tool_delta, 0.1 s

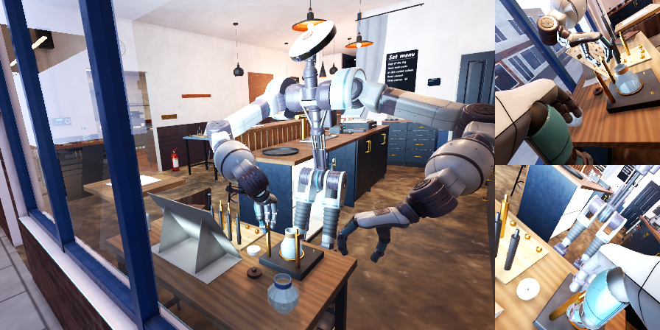R 51 459 935, 4 100 2, 50 -4 87, 22, tips 22 37 153, 33 79 155, 9 79 155. L 313 447 708, -26 96 6, 95 26 -19, 68, tips 21 -14 153, 34 -102 155, 9 -102 154. Base. Camera 1338, -1 22 98, 100 6 0

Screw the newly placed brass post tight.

R499501500499505442501t500500500i500500500m500500500 L501500500500500500501t500500500i500500500 B500500500
